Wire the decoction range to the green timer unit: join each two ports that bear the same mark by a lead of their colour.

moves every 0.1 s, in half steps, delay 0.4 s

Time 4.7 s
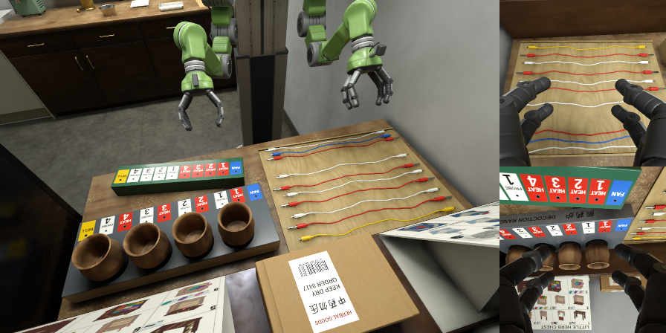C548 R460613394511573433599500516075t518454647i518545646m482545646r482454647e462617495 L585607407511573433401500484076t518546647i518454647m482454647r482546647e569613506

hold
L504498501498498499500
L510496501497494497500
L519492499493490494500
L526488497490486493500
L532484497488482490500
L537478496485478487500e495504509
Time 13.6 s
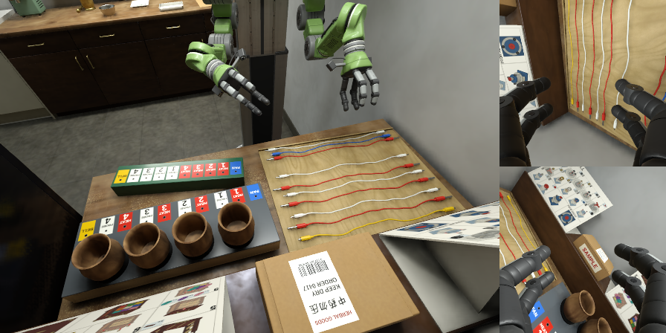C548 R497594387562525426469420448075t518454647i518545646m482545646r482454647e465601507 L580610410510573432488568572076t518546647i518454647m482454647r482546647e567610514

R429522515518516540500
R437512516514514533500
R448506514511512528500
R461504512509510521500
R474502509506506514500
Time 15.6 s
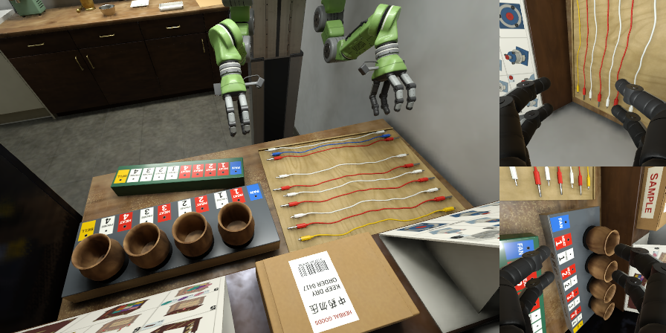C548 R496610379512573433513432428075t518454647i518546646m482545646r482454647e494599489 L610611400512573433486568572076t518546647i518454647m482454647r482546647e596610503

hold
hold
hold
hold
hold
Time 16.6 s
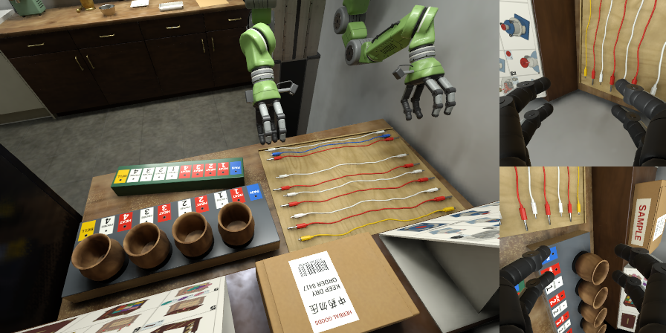C548 R511611372513573433514432428075t518454647i518546646m482545646r482454647e507599483 L625610395513573433486568572076t518546647i518454647m482454647r482546647e608609499

R499502502 L499502502
R502516501e501516498 L502516501e501516498
R502530501e501532498 L502532501e501532498
R501538502e501542498 L501540502e501542498
R499534502e501538498 L499532502e501538498
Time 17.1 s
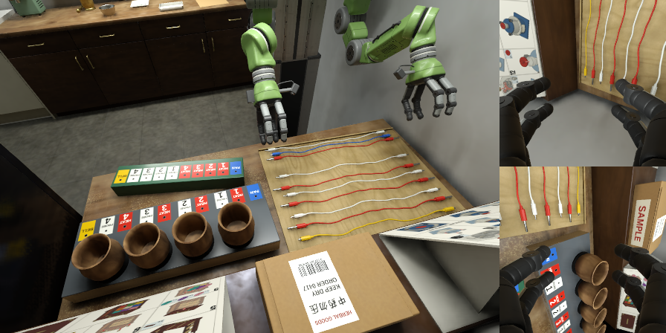C548 R511610373513573433514432428075t518454647i518546646m482545646r482454647e507600483 L625610395513573433486568572076t518546647i518454647m482454647r482546647e608610499

R499522504e501524498 L499520504e501524498
hold
hold
hold
hold
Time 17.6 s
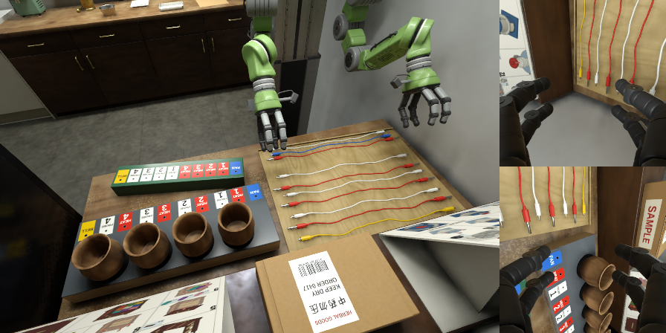C548 R511619372513573433514432428075t518454647i518546646m482545646r482454647e507608483 L625619395513573433486568572076t518546647i518454647m482454647r482546647e608618499

hold
R505506497504500501500 L505506495504500501500
R509514490510500503500e502498471 L513516491510500503500
R518526482520500503500e504498449 L523526484520500503500
R524536475528500504500 L531534480527500506500
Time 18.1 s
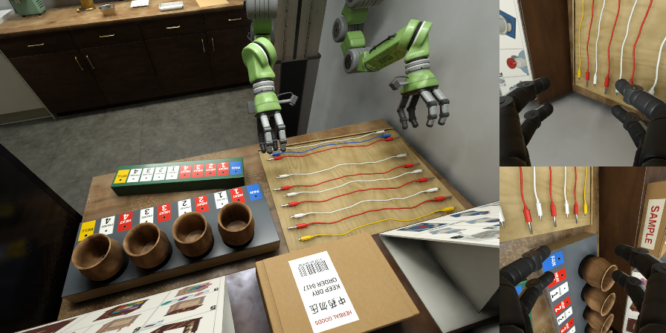C548 R511619373513573433514432428075t518454647i518546646m482545646r482454647e507608483 L625619395513573433486568572076t518546647i518454647m482454647r482546647e608618499

R527540472531500507500e510486426 L536538475531500507500
R526540474533500507500e513484425 L540542476532500505500e515482463
R527534477533500507500 L539536480532500505500
R528528481532500505500e517466426 L538530482533500507500e515476461
R526526482532500505500 L536524483533500507500
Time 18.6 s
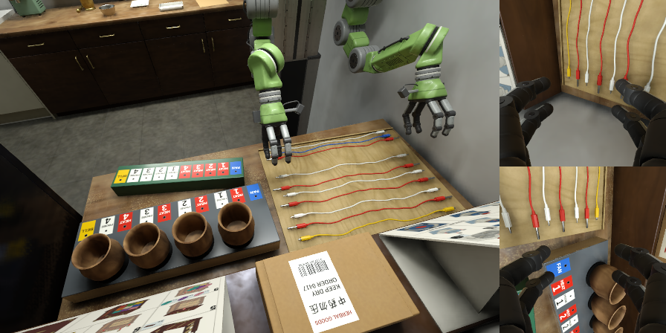C548 R516627368510585448516447417075t518454647i518546646m482545646r482454647e508606470 L631627391510585448483552583076t518546647i518454647m482454647r482546647e611612488

R526522482533500507500 L536522483536500506500
R525516484531500507500 L536514483534500505500
R523512486529500506500 L532514488529500506500
R517508490522500504500 L525508492522500504500
R511502497514500502500e511478461 L515502498512500501500
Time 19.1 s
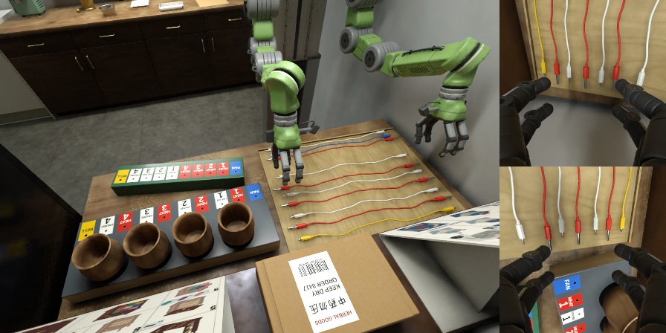C548 R523636362504597476519476405075t518454647i518546646m482545646r482454647e513597451 L641636386505597476481524595076t518546647i518454647m482454647r482546647e619601471

L506498502506500502500
R499496504
R499496502
R499498502500500500500
hold
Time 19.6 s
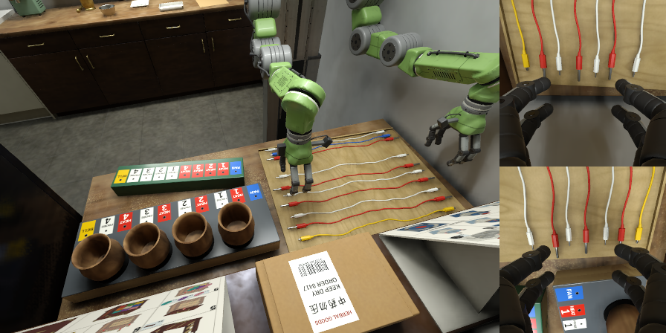C548 R527638360501600494519494402075t518454647i518546646m482545646r482454647e516588440 L647638384501600494481506598076t518546647i518454647m482454647r482546647e624591461

hold
hold
hold
R504504509497510495500t500502500i500498500m500497498r500501500 L492504508495488503500t500499500i500502500m500502500r500498500
R510512515494522490500t500507493i500492492m500491490r500507493 L483512510490478506500t500493493i500507493m500507493r500493493
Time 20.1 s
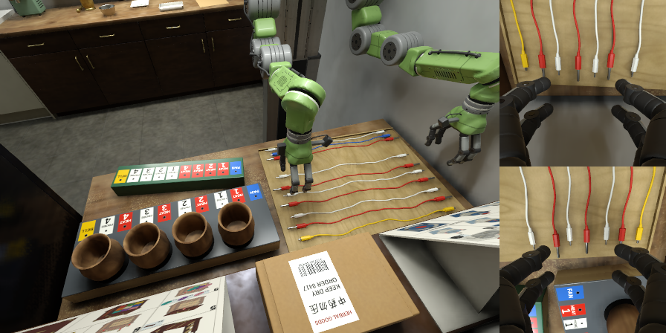C548 R527638360501600494519494402075t518454647i518546646m482545646r482454647e516588440 L647638384501600494481506598076t518546647i518454647m482454647r482546647e624591460

R513518520493530488500t500511489i500487485m500487485r500511487 L478518512489470509500t500489489i500512487m500512487r500488487
R515518521492534485500t500512485i500488486m500489487r500512485 L475518514487466511500t500488485i500512485m500512485r500488485
R514520523492536485500t500509490i500490492m500490493r500510490 L475520514487464511500t500490490i500510490m500510490r500489490
R512520522492536485500t500506495i500490497m500490498r500510495 L475520514487464511500i500510496m500510496r500490496
R511518520492536485500i500489499m500488500r500510499 L478518512487464511500t500497499i500510499m500510499r500490499
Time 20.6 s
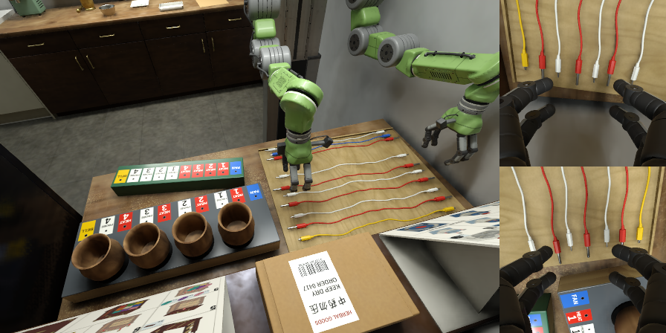C548 R529640362506599491506490401058t518462640i518536639m482535637r482462641e515591444 L644640385498599489468510594060t518539641i518462640m482462640r482538640e622594464

R508516517492536483500t500503500i500489500m500490500r500512500 L482516512487466511500t500497500i500512500m500512500r500489500
R506516516490536483500t500506500i500495500m500495500r500505500 L485514510487466511500t500494500i500505500m500505500r500495500
R504516516490534485500t500507500i500496500m500497500r500505500 L487514511487464511500t500493500i500505500m500505500r500495500
R504514516492534485500t500509500r500503500 L487516511487464511500
R502514515492536485500t500505497i500489495m500489495r500511495 L488516513486464513500t500496500
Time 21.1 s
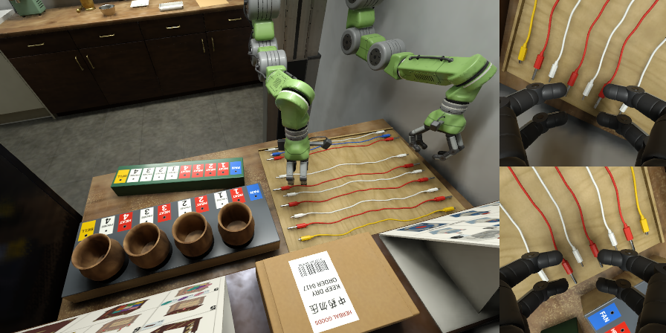C548 R532645367514597480472485405032t518472631i518520631m482519631r482478631e514599455 L638646387495597475438516577033t518528631i518479631m482479631r482521631e619602475

R498514514492536485500t500500499i500499500m500499500r500501500 L492514514486464513500t500496500
R496512513492536485500t500500499i500499500m500499500r500502500 L496512513487466511500t500496500
R494510513492534485500t500502501i500504502m500505502r500496502 L498512514487466511500t500499499i500503499m500503499r500497499
R492512514492534485500t500503501i500503501m500503501 L498512514487464511500t500496497i500508496m500508496r500492496
R489512516492536485500 L500512516485464510500t500499500i500499500m500499500r500501500
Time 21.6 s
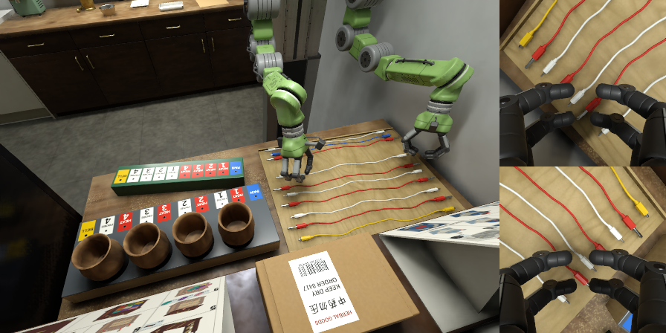C548 R533649370519592467441484421014t518482629i518512628m482512628r482488628e512606466 L635650390495592462415516550020t518520631i518483631m482483631r482517631e616609485

R487514515490536485500 L501514517485464510500i500497501m500497501r500503501
R485518517490536485500 L505518520487466511500i500496502
R482522518492536485500 L507520521487466511500
R481522517492536485500 L508522523487464511500
R481524517492534485500 L508524523487464509500
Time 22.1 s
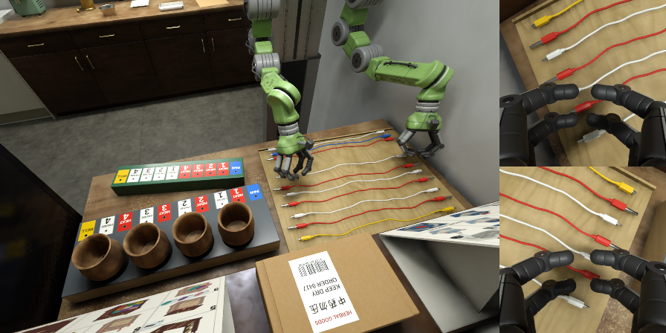C548 R531652372518587454417488446016t518484630i518516630m482516630r482484630e511611477 L635653393501586450402512519015t518516630i518485630m482485630r482515630e612615496

R481528515491530487500 L507528521489470509500
R485530515493524490500 L506530516490476507500
R492534508495514495500 L506534510493486504500
R497536503 L501536504
R499530502 L499530502
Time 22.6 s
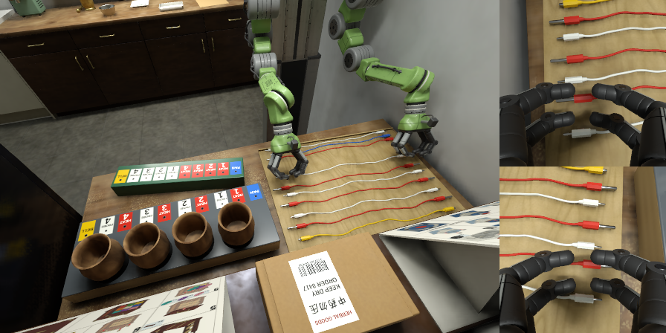C548 R526659376513581443403498474016t518484630i518516630m482516630r482484630e509615489 L637659398510581442401502487016t518517631i518484630m482484630r482516630e609620507

R501518502500500500500 L499518502
R499506512 L497508512
R496500522 L495502524
R493500531 L495502534
R492500535 L494502538
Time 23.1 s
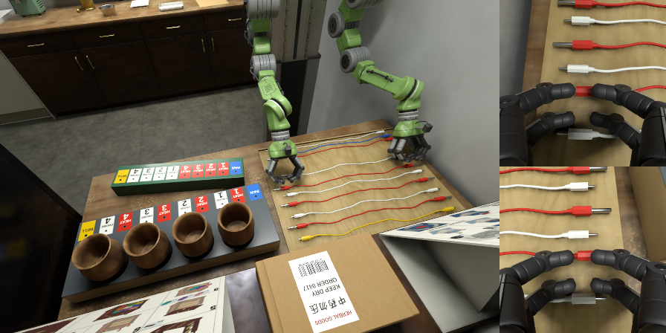C548 R525667377512579440402500481016t518484630i518516630m482516630r482484630e509618491 L638667399512579440402500481016t518517631i518484630m482484630r482516630e608623510

R494500538 L494502538m500500501r500500501
R494500536 L494502538
R495500534 L493502540
R493500533 L492502537
R494500529 L493502531
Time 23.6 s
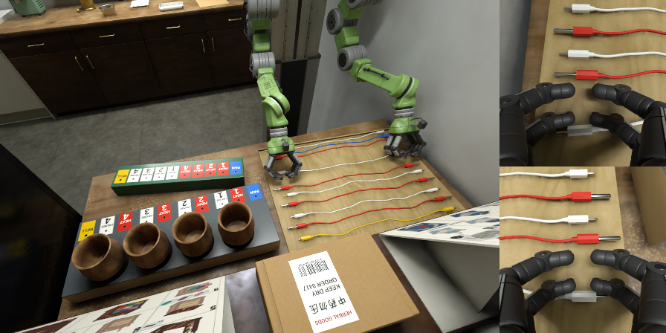C548 R523667384512579440402500481016t518484630i518516630m482516630r482484630e508618498 L637667406512579440402500481016t518517631i518484630m482484630r482516630e606623517

R495496524 L495500526
R498486514 L497490518
R499476502 L500478506
R503470482 L502470484
R504474464 L506472464
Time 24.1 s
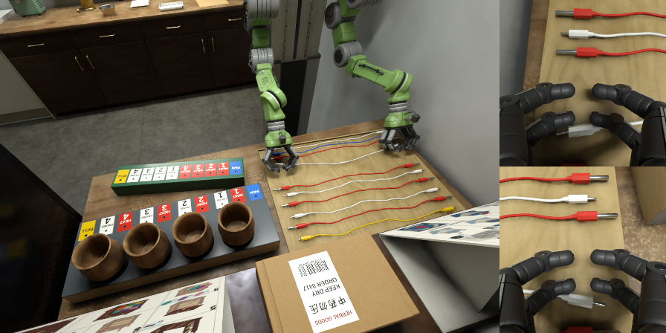C548 R522667392512579440402500481016t518484630i518516630m482516630r482484630e507617506 L635667413512579440402500481016t518517631i518484630m482484631r482516631e604622524

R508482442 L510484441
R510492426 L513494425
R510498420 L513498418
R510500422 L512498422
R509504430 L509502430
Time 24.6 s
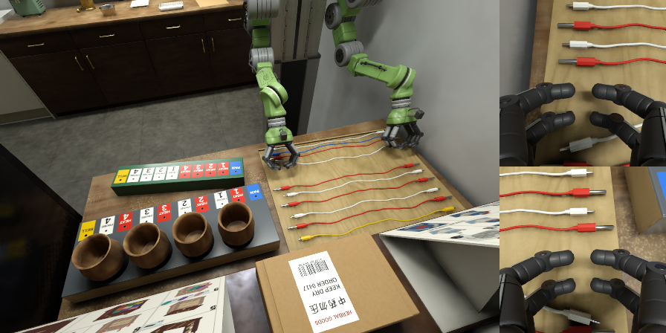C548 R523661386512579440402500481016t518484630i518516630m482516630r482484630e508616499 L636661408512579440402500481016t518517631i518484630m482484631r482516631e606621518

R508510442 L508508442
R503520468 L505518466
R500526492 L503526490
R499522504 L499522504
R500510506 L498512508
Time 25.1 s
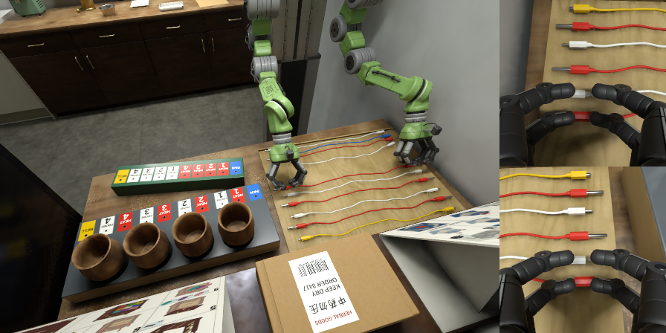C548 R525662366512580441402500481016t518484630i518516630m482516630r482484630e510616480 L639662388512580440402500481016t518517631i518484630m482484631r482516631e611620499

R498504516 L497506518
R495502526 L495502526
R493500533 L495502534
R494500536 L494502538
R494500538 L493502540m500500499r500500499
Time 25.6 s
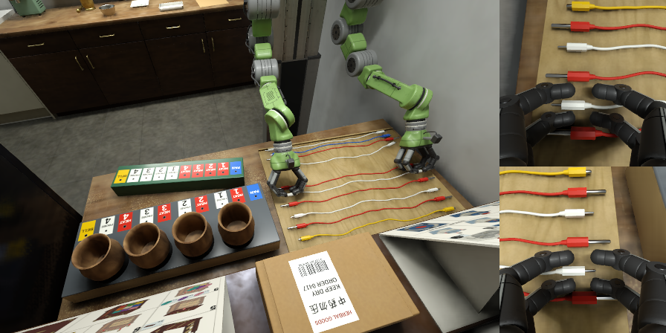C548 R525667365512579440402500481016t518484630i518516630m482516630r482484630e510617480 L639667387512579440402500481016t518517631i518484630m482484631r482516631e611621499

R492500537 L493502540
R492500535 L493502540
R494500536 L494502538m500499500
R494500536 L494502538
R492500535 L494500538m500499501r500500501
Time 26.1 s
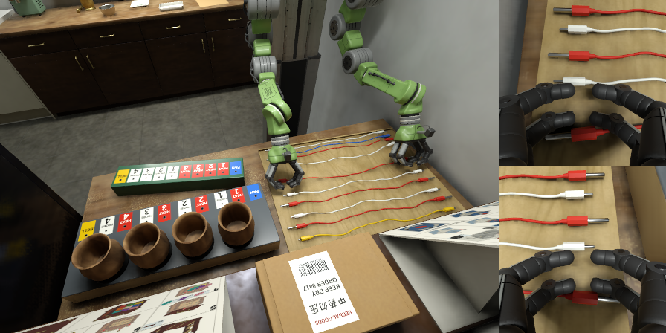C548 R524667374512579440402500481016t518484630i518516630m482516630r482484630e509618488 L638667396512579440402500481016t518517631i518484630m482484630r482516630e609622507

R493500531 L493500533
R494498527 L494500527
R498492516 L497494518r500501501
R499482504 L498486506
R503472490 L501472490
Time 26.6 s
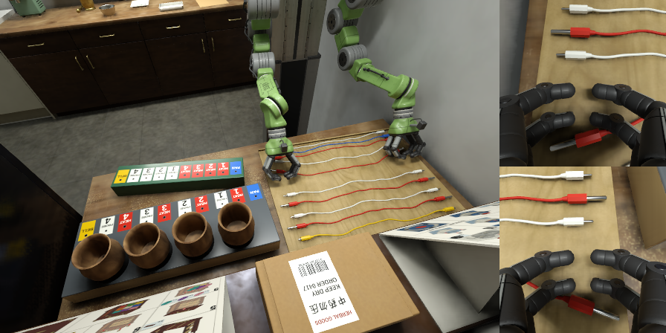C548 R522667383512579440402500481016t518484630i518516630m482516630r482484630e508618497 L636667405512579440402500481016t518517631i518484630m482484630r482516630e606622516

R507466477 L505466476
R515476454 L511476453
R521490433 L515490432r500500499
R524498422 L518496420
R524500422 L518498420
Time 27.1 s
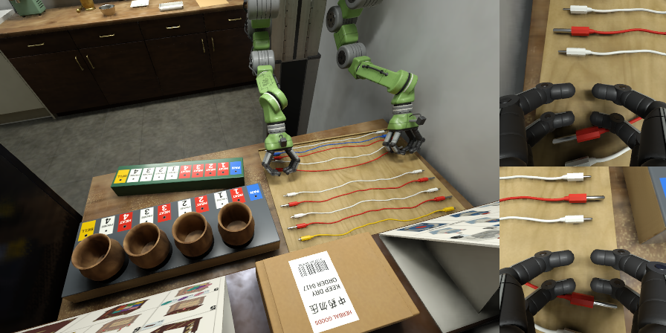C548 R522662382512579440402500481016t518484630i518516630m482516630r482484630e508616496 L636662405512579440402500481016t518517631i518484630m482483631r482517631e606621515

R523500425 L517498424
R521502433 L515502432
R514514458 L510514457
R505526483 L505526483
R500526500 L502526501
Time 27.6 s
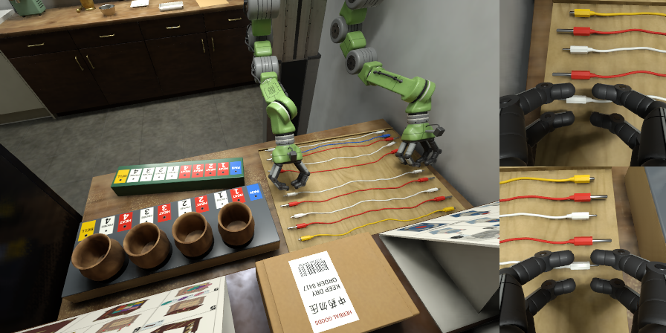C548 R528661363511580441402500481016t518484630i518516630m482516630r482484630e511615477 L640661385512580440402500481016t518517631i518484630m482483631r482517630e612618496

R498516506 L500516506
R498508514 L498508514
R497502518 L497504518
R496500513 L496502513m500501500
L498502508
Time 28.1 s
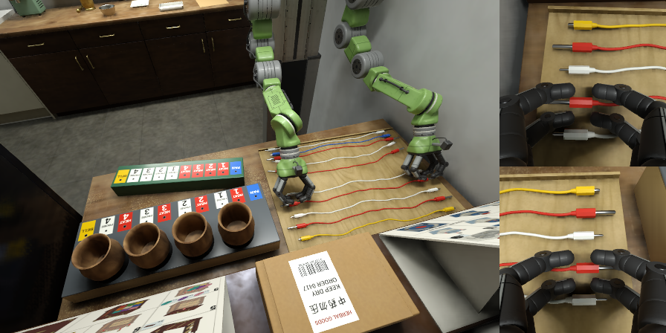C548 R530666357512580441402500481016t518484630i518516630m482516630r482484630e512615471 L642666379512579440402500481016t518517631i518484630m482483631r482517630e613619491

R499500502
hold
hold
R498500516 L497500518r500499501
R496500530 L493502531
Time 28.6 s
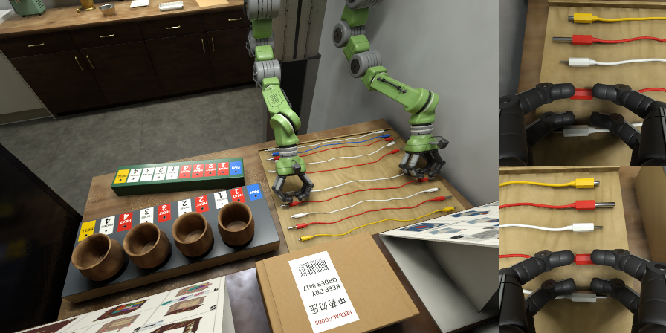C548 R530667359512579440402500481016t518484630i518516630m482516630r482483630e512616473 L642667381512579440402500481016t518517631i518484630m482484630r482517630e613619493

R493500540 L491502539
R491500539 L493502540
R492500537 L493502540
R494500536 L494502538m500499500r500501500
R494500536 L494502538
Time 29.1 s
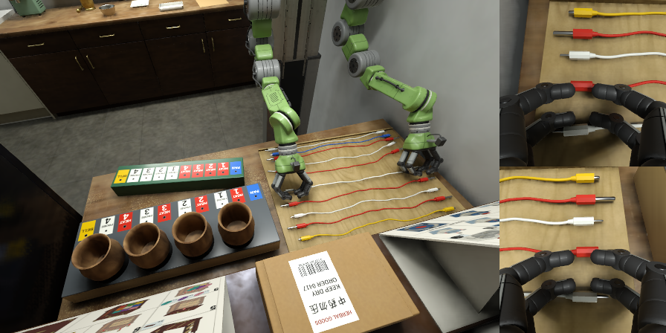C548 R529667364512579440402500481016t518484630i518516630m482516630r482484630e511616478 L641667385512579440402500481016t518517631i518484630m482484630r482515631e612620497

R494500536r500501501 L494502538
R492500535 L492502537
R492500535 L492502537
R493500533 L492502535r500501501
R494498529e497506524 L494500529
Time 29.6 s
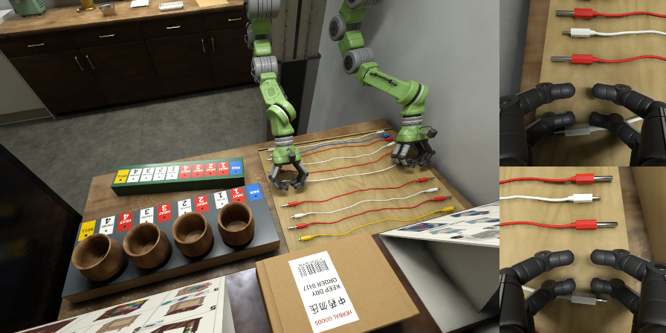C548 R527667373512579440402500481016t518484630i518516630m482516630r482484630e510617487 L639667395512579440402500481016t518517631i518484630m482484630r482516630e609621506

R497494518e498508514 L497494520
R499484504r500499500e499506502 L500486508
R503472490e501498488 L502474492
R504466478e503492474 L505466476
R507476454e506492450 L507474452r500500499
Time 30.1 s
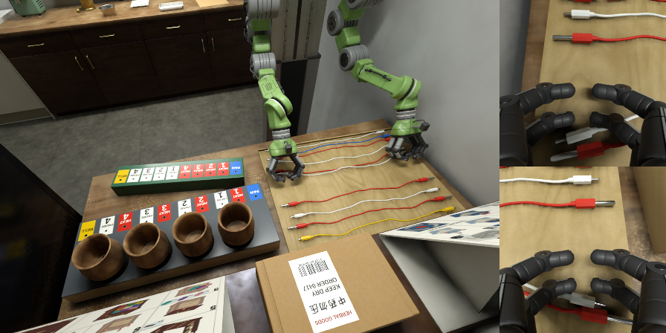C548 R525666380512579440402500481016t518484630i518516630m482516630r482484631e509618494 L637666402512579440402500481016t518517631i518484630m482484630r482517631e607622513

R511490432 L513488433
R512498420 L514498421
R513498418 L515498419
R512498420 L516498421
R513498425 L515498425
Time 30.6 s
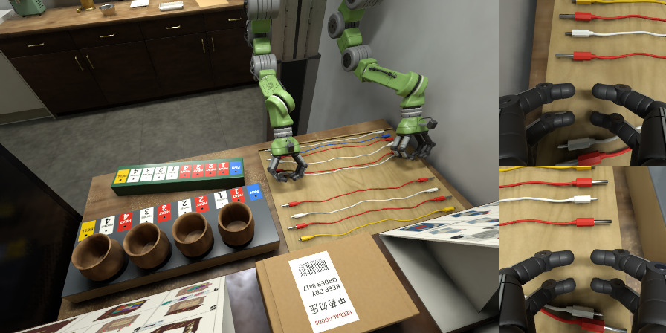C548 R527661371512580441402500481016t518484630i518516630m482516630r482484631e510617485 L639661393512579440402500481016t518517631i518484630m482484630r482517630e610620504

R509504438 L514504437
R507516454 L509514455
R503524476 L505524476
R502526494 L502526494
R498518506 L500518506
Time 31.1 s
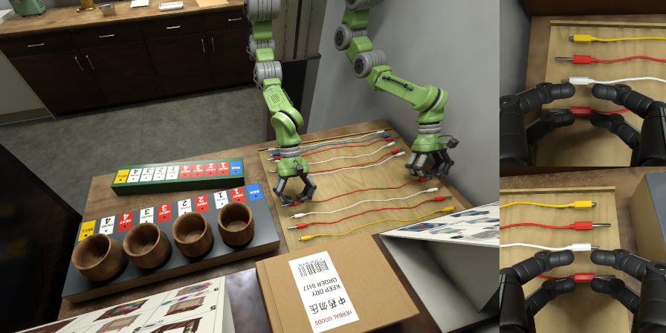C548 R530662351512580441402500481016t518484630i518516630m482516630r482484631e513613465 L643662372512580441402500481016t518517631i518484630m482484630r482517630e615616484

R499506510 L499508510
R497502520 L497502520
R494502529r500500499 L494500529
R492500535 L492500535
R492500537 L494500538
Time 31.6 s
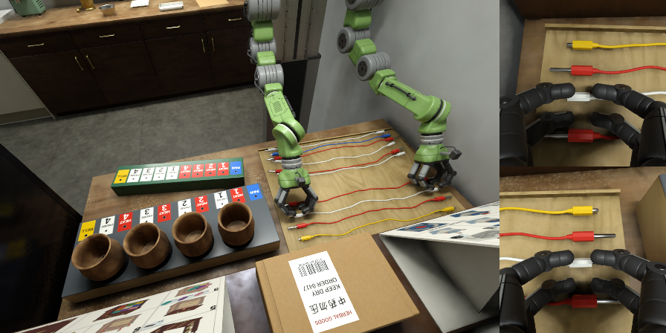C548 R531666348512579440402500481016t518484630i518516630m482516630r482484631e513614462 L644667370512579440402500481016t518517631i518484630m482484630r482517630e616616482

R494500538 L494500538m500500501r500500501
R494500538 L494500538
R494500538 L494502538r500499501
R492500535 L494502538
R492500535 L492502537
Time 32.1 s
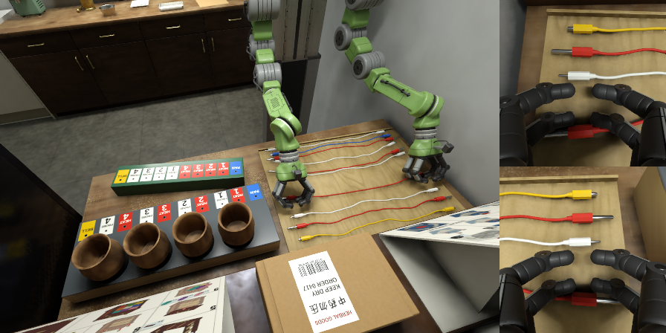C548 R529667356512579440402500481016t518484630i518516630m482516630r482484630e512616470 L642667378512579440402500481016t518517631i518484630m482484630r482517630e614619490

R492500535 L492502537
R494500536 L494502538
R494500536 L494502536
R494500536 L494502536r500501500
R493498531 L493502533m500500499
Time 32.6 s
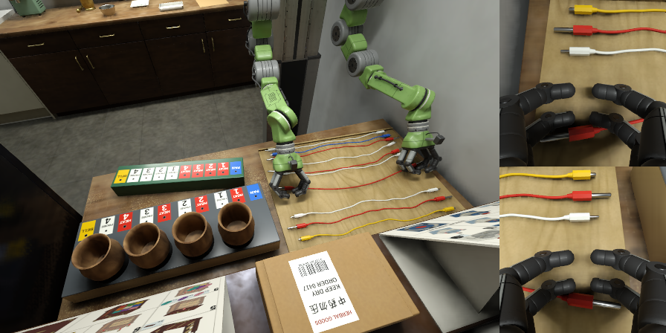C548 R527667365512579440402500481016t518484630i518516630m482516630r482484630e510618479 L640667387512579440402500481016t518517631i518484630m482484631r482516631e611620499

R495496519 L496498522
R498490508 L498492508
R501474496 L501476496
R504462487 L502462486
R509470461 L507470460
